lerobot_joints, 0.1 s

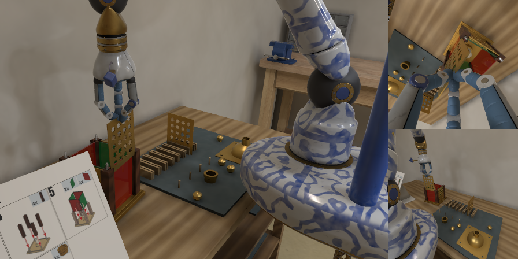R joints -33 28 7 90 -8 66 34, 449 281 260, 0 -9 -100, 99 15 -1, 0, tips 0 -8 146, 5 4 145, -5 4 146. Torso joints 577. Base. Camera -58 820 542, 46 -80 -39, -85 -52 6
{"j1.pos": -33.1, "j2.pos": 27.9, "j3.pos": 6.7, "j4.pos": 89.8, "j5.pos": -7.8, "j6.pos": 65.8, "j7.pos": 33.7, "grip.pos": 0, "thumb_x.pos": 0.0, "thumb_y.pos": -7.9, "thumb_z.pos": 146.1, "index_x.pos": 5.3, "index_y.pos": 4.1, "index_z.pos": 145.1, "middle_x.pos": -4.9, "middle_y.pos": 4.1, "middle_z.pos": 145.6, "t1.pos": 576.6, "forward.pos": 0.0, "left.pos": 0.0, "turn_left.pos": 0.0}

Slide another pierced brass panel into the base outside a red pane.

{"j1.pos": -32.4, "j2.pos": 27.8, "j3.pos": 6.9, "j4.pos": 90.3, "j5.pos": -7.3, "j6.pos": 65.1, "j7.pos": 33.1, "grip.pos": 17, "thumb_x.pos": 0.0, "thumb_y.pos": 14.6, "thumb_z.pos": 131.3, "index_x.pos": -19.5, "index_y.pos": -11.6, "index_z.pos": 123.7, "middle_x.pos": 20.4, "middle_y.pos": -11.7, "middle_z.pos": 123.3, "t1.pos": 576.7, "forward.pos": 0.0, "left.pos": 0.1, "turn_left.pos": 0.0}
